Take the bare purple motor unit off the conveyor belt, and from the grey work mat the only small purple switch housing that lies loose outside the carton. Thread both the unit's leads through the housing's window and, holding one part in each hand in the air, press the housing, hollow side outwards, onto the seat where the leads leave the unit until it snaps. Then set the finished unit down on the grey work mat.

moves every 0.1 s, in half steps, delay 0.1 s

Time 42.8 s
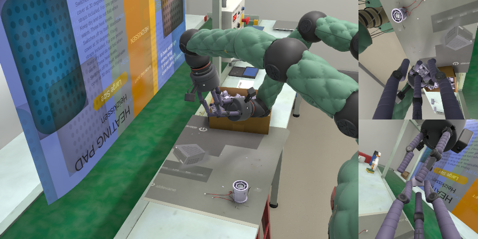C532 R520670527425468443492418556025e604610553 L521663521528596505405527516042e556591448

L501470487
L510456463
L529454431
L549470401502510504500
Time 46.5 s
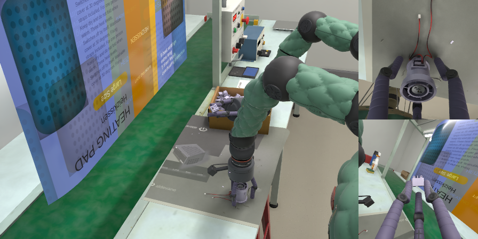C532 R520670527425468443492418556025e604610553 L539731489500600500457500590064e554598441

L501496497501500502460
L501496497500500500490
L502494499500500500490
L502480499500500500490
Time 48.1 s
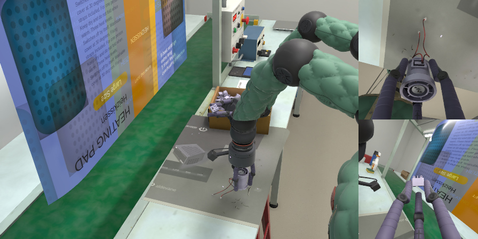C532 R520670527425468443492418556025e604610553 L539716489500600500457500590048e558587436

L498478494
L494452492
L488414488
L483384481
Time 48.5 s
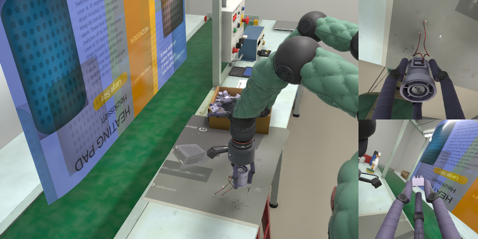C532 R520670527425468443492418557025e604610553 L538711489500600500457500590048e559585435

L479360476500498500500
L475348472500496500500
L472342466498490501500
L469340463496482502500
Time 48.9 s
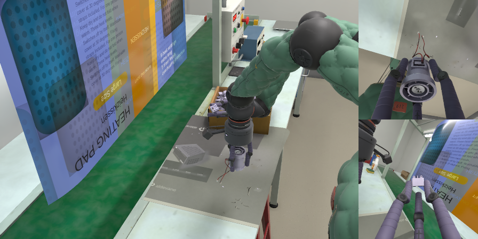C532 R520670527425468442492418556025e604610553 L534689485499600501456499590048e563573426

L466342460496472502500
R499496494 L462344457494466502500
R497496477 L459348455495460504500
R490496452 L458354453494458507500
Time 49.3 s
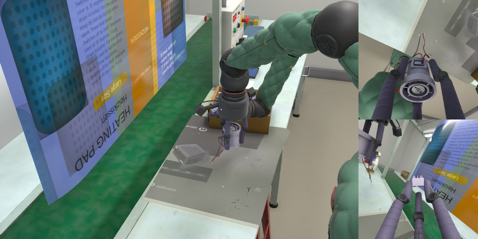C532 R520670526425468443492418556025e604610553 L528663479498600498442500582048e569562415

R479494415496498500500 L455362452494458507500
R471490386491494499500 L455370450496458506500
R466488364484490498500 L452382449496458506500
R464486355478486499500 L452392449497456508500
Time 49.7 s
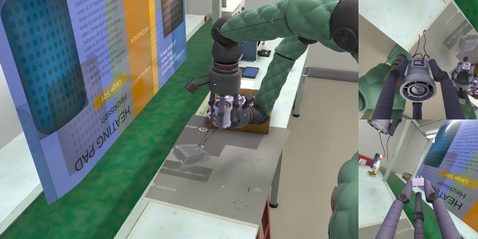C532 R515669510426465442490420560025e596610547 L519639471494600495422499563048e574556405

R462484351472484497500 L454404448497458508500
R460482352470480496500 L455412450498458510500
R459478352468478496500 L455424450497458508500
R457474355467476494500 L456434454498460510500
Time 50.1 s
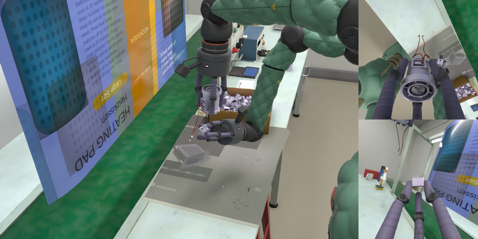C532 R509667488431458441483430570025e586612537 L512625464492599492411496545048e575555403

R454472357465474495500 L459446455497462508500
R453468359465472493500 L460452456497466508500
R451464366463470494500 L462460457499474507500
R451460375465468495500 L464468461500482504500
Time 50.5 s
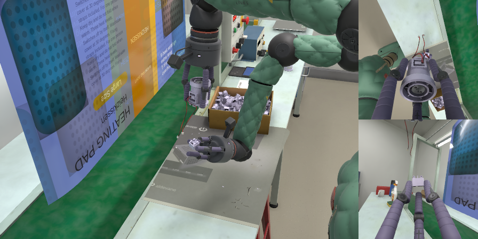C532 R501662465439448440470446578025e574615521 L505617456489599489403493525048e574555401

R454458392470472496500 L467474464500490504500
R458456407479478496500 L471482469
R463460429488488497500 L478486475
R468464446 L482490479
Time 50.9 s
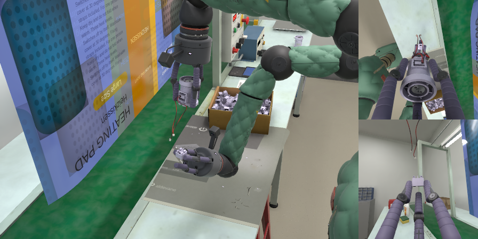C532 R492656447447439441456460580025e565617504 L499613450488599488402490519048e572555400

R475470463 L487492484
R483476475 L492496491
hold
hold
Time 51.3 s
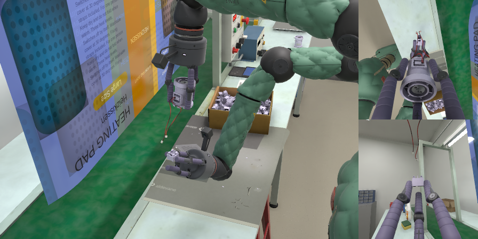C532 R488652440447439441455461580025e564616497 L496612448488599488402490519048e571555399

R502494499
L503496501
hold
hold
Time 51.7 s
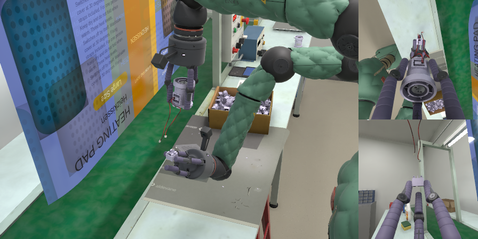C532 R488651440447439441455461580025e564615496 L496612448488599488402490519048e571556399

hold
hold
R504498505 L505496502
hold
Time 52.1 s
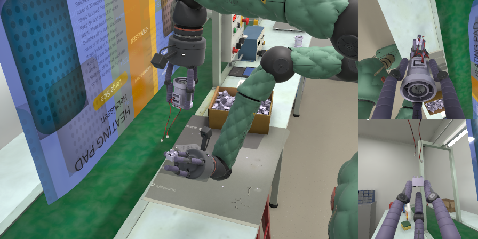C532 R488651440447439441455461580025e564615496 L496612448488599488402490519048e571556399

hold
hold
hold
hold
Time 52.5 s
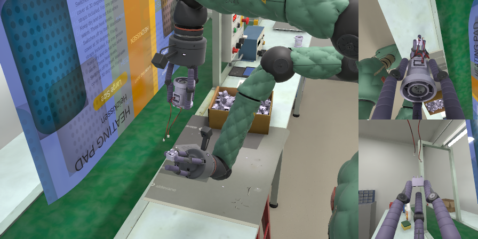C532 R488652440447439441455461580025e564615497 L496612448488599488402490519048e571556399

L503496503
hold
hold
hold
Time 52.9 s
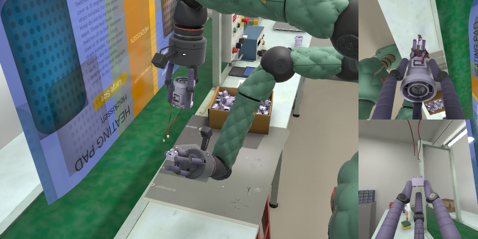C532 R488652440447439441455461580025e564615497 L496612448488599488402490519048e571556399

hold
hold
hold
R498496501501508508500
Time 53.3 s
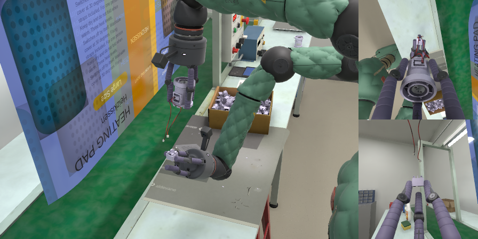C532 R488652440447439441455461580025e564615497 L496612448488599488402490519048e571556399

R496494502504518515500
R492492501505530522500
R492490501507536525500
R492488501507540527500
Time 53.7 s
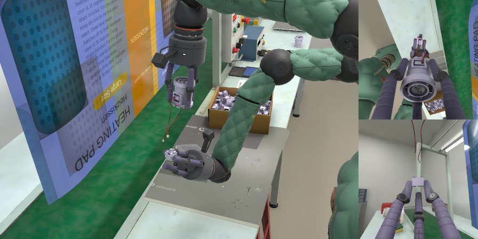C532 R486651440446436445468456584025e563617495 L496612448488599488402490519048e571556399

R493486503509542527500
R493482503509544527500
R493480503511544526500
R493480503510544524500
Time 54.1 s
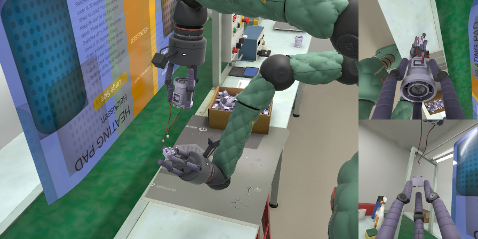C532 R485649441445430455496448585025e563619491 L496612448488599488402490519048e571556399

R494480502509542520500
R496480502508538518500
R496482502506534515500
R499482503506530513500
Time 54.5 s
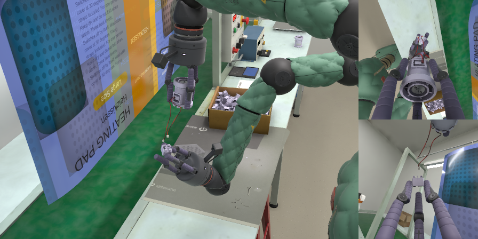C532 R483646441444426464522444580025e562620487 L496612448488599488402490519048e571556399

R499480503505526511500
R501480502
R502478499502510504500
R502482499501504502500
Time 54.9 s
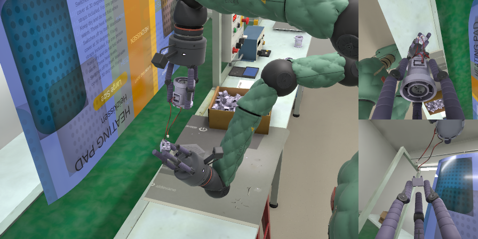C532 R483643441443423470536444575025e562619484 L496612448488599488402490519048e571556399

R504486498
hold
hold
hold
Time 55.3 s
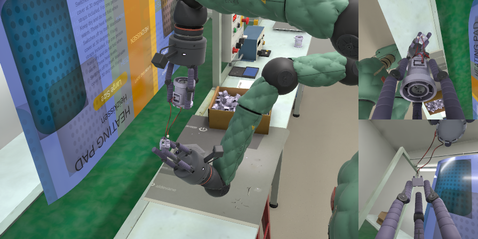C532 R483642440443423470537444574025e563618484 L496612448488599488402490519048e571556399

R503494501
hold
R503492501
R503490501
R504488498
R504488498
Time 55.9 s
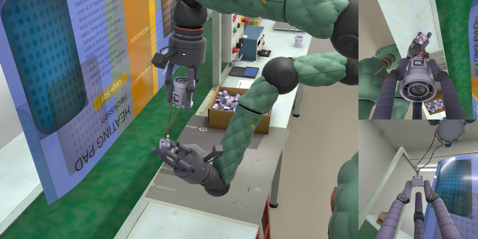C532 R482642440443423470537444574025e563617484 L496612448488599488402490519048e571556399

R506488498
R506488498
R506486498
R506486499
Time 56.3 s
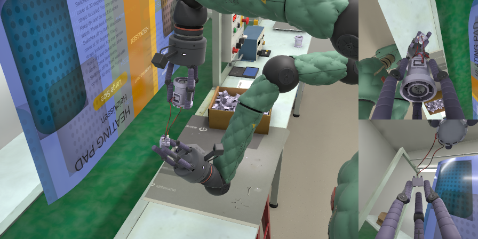C532 R483640440443423470537444574025e563616483 L496612448488599488402490519048e571556399

R506486499
R506488499
R506486498
R506486498
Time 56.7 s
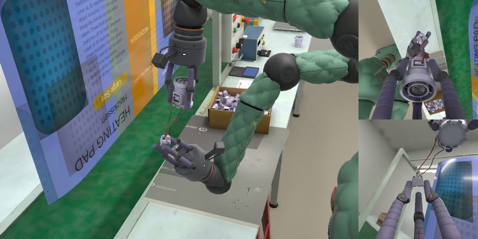C532 R483638439443423470537444574025e563614483 L496612448488599488402490519048e571556399

hold
hold
hold
hold
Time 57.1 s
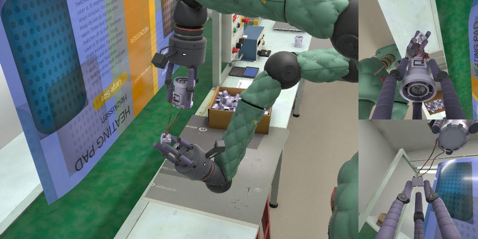C532 R484637439443423470537444574025e564613483 L496612448488599488402490519048e571556399

hold
hold
L504496500
R503496501500496500500 L506496499500502500500
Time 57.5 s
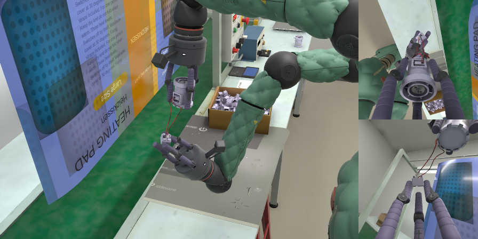C532 R484637439443423470537444574025e564613483 L496612448488599488402490519048e571556399

R505496502499492498500 L507496497500508500500
R505498502498482496500 L509498496500516500500
R505498502496474495500 L512498493500524500500
R505498502493466494500 L515496489500532500500
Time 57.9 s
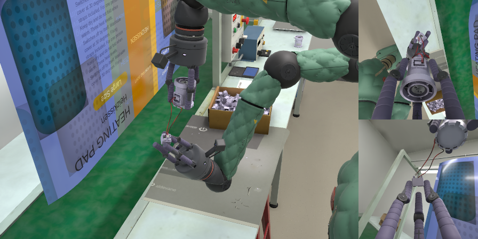C532 R484637439444424468533444576025e564613484 L497612447488599488403490523048e572555398

R507498501493464494500 L516494487500536500500
R509498501493462494500 L517496484500538500500
R509498501493460494500 L517496484500540500500
R507498501491460495500 L514498483500540500500
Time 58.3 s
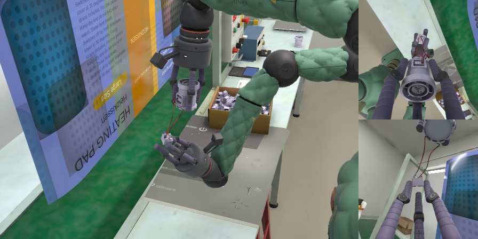C532 R484638439449424460515446583025e563614487 L499612445485599491409490541048e575553394

R509498501491460495500 L514496483500540500500
R508498499491460495500 L512496482500540500500
R508498499491462495500 L512496482500540500500
R508496499489462496500 L509496481500540500500
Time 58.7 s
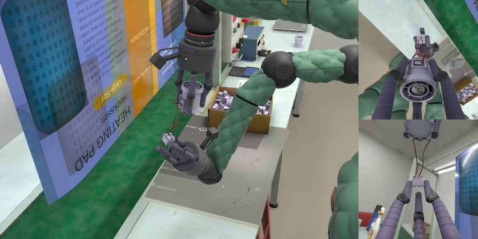C532 R485638439456423453494450587025e563616489 L501612442484599495421490561048e579552390

R507498497489462496500 L509496481500540500500
R507498497490466498500 L507496482500538500500
R507496495491472499500 L507496482500536500500
R504496494 L506496484500530500500
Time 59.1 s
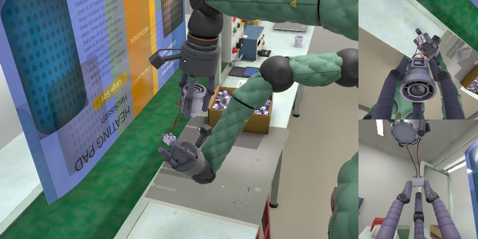C532 R486638438465421449474456586025e561620489 L501612439483599499437490577048e581551386

R502494495496492500500 L505496487500524500500
R499494494497498499500 L503496492500516500500
R500492496
R498492496500502500500
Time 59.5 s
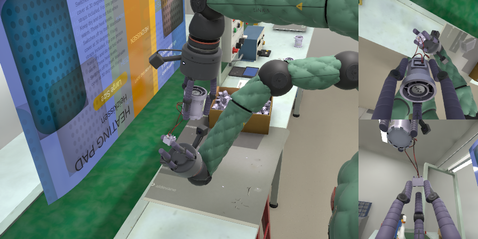C532 R486638437469420449467458585025e561621488 L502612436483599501450490586048e583551383

hold
R500494500
R500494500
hold
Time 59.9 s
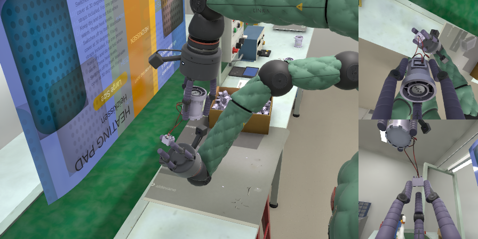C532 R485637436468420449468458585025e561621488 L502612436484599502451490587048e583551383

hold
hold
hold
hold
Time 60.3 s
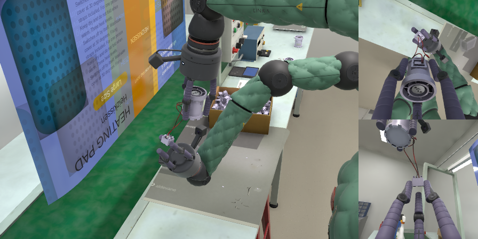C532 R485637436468420449468458585025e561621488 L502612436484599502451490587048e583551383

hold
hold
hold
hold
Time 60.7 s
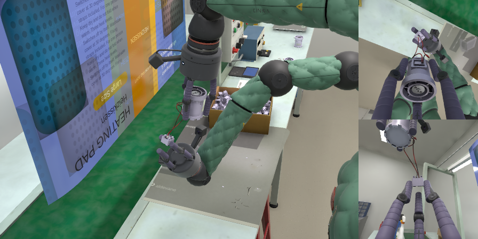C532 R485637436468420449468458585025e561621488 L502612436484599502451490587048e583551383

hold
R504494500
hold
R504492500
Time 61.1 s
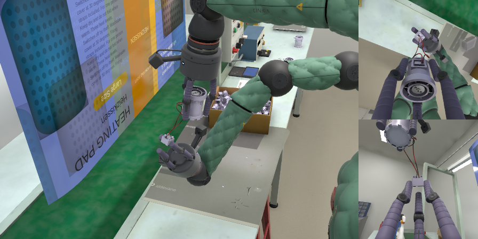C532 R485637436468420449468458585025e561621488 L502612436484599502451490587048e583551383

hold
R504494500
hold
hold
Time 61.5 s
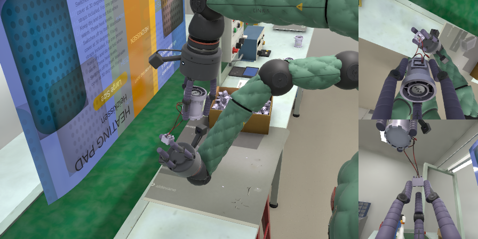C532 R485636436468420449468458585025e561621487 L502612436484599502451490587048e583551383

hold
hold
hold
hold
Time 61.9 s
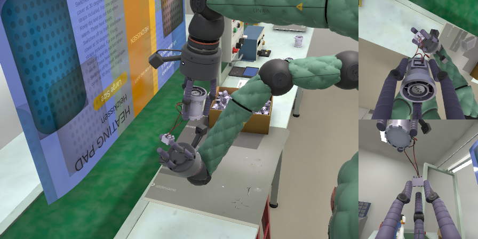C532 R485636436468420449468458585025e561621487 L502612436484599502451490587048e583551383

R503496503
hold
R506498504
R506498504
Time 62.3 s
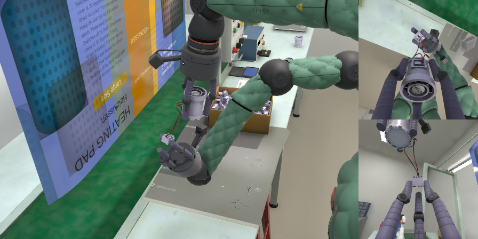C532 R485636436468420449468458585025e561620488 L502612436484599502451490587048e583551383

R506498504
R506496504
R506496504
hold
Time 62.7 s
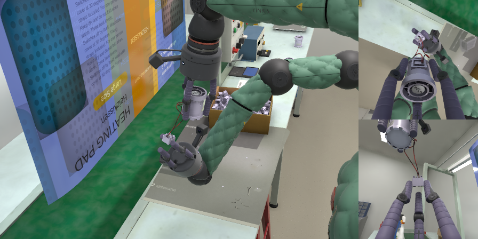C532 R486637437468420449468458585025e561620488 L502612436484599502451490587048e583551383

hold
hold
hold
hold
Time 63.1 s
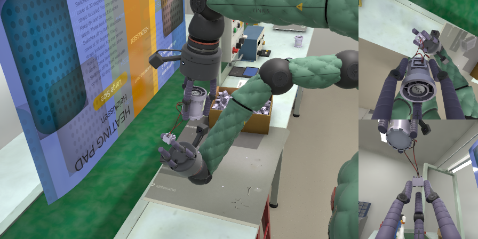C532 R486637437468420449468458585025e561620488 L502612436484599502451490587048e583551383

R503498501
R503500501
hold
hold
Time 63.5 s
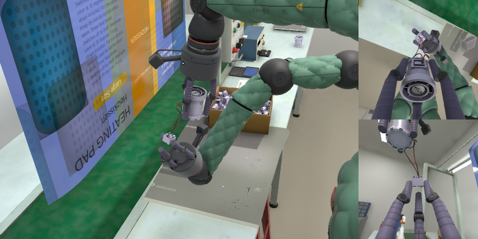C532 R486637437468420449468458585025e561620488 L502612436484599502451490587048e583551383

R503498501
hold
hold
hold
